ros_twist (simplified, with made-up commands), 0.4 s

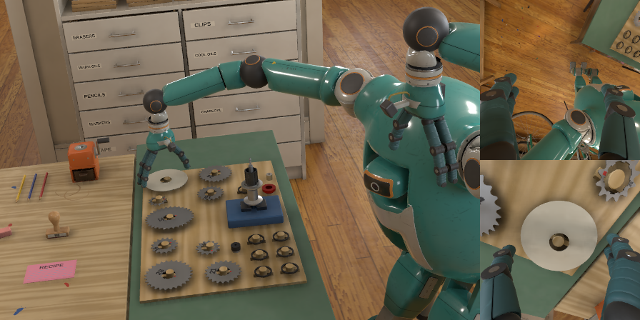R 487 -634 44, 1 0 -100, 98 20 1, 126, tips 0 -79 143, 12 78 145, -12 78 145. L 302 320 470, 0 0 -100, 0 -100 0, 126, tips 0 75 145, 12 -74 147, -12 -74 147. Base. Camera 1024 1226 1092, -34 -81 -47, -90 42 -7

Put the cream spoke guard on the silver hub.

right_twist: {linear: {x: 0.000, y: 0.000, z: -0.018}, angular: {x: 0.00, y: 0.00, z: 0.00}}
right_gripper: {position: 0.126}
right_thumb: {thumb_x: 0.000, thumb_y: 0.000, thumb_z: 0.000}
right_index: {index_x: 0.000, index_y: 0.000, index_z: 0.000}
right_middle: {middle_x: 0.000, middle_y: 0.000, middle_z: 0.000}
left_twist: {linear: {x: 0.000, y: 0.000, z: 0.000}, angular: {x: 0.00, y: 0.00, z: 0.00}}
left_gripper: {position: 0.126}
left_thumb: {thumb_x: 0.000, thumb_y: 0.000, thumb_z: 0.000}
left_index: {index_x: 0.000, index_y: 0.000, index_z: 0.000}
left_middle: {middle_x: 0.000, middle_y: 0.000, middle_z: 0.000}
cmd_vel: {linear: {x: 0.000, y: 0.000}, angular: {z: 0.000}}
